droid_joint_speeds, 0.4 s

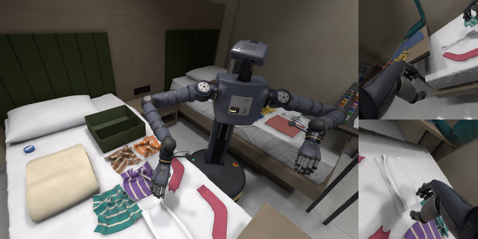R joints 54 72 -68 106 46 -55 55, 543 -380 703, 0 1 -100, 99 -16 0, 46, tips 15 16 124, 21 77 125, 4 78 125, -13 78 121, -28 80 109. L joints 37 81 -35 139 61 -50 33, 445 226 853, 23 -12 -97, -85 47 -26, 43, tips 15 -18 124, 21 -75 126, 4 -76 125, -13 -76 122, -27 -78 110. Torso joints 520. Base. Camera 1016 -318 1437, -83 -3 -56, -8 99 7

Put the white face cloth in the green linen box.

[-0.03, 0.06, 0.00, 0.02, 0.00, 0.03, 0.02, 0.52, 0.000, 0.000, 0.000, 0.000, 0.000, 0.000, 0.000, 0.000, 0.000, 0.000, 0.000, 0.000, 0.000, 0.000, 0.000, 0.03, -0.07, -0.01, -0.03, 0.03, -0.04, -0.07, 0.56, 0.000, 0.000, 0.000, 0.000, 0.000, 0.000, 0.000, 0.000, 0.000, 0.000, 0.000, 0.000, 0.000, 0.000, 0.000, 0.000, 0.000, 0.000, 0.015]
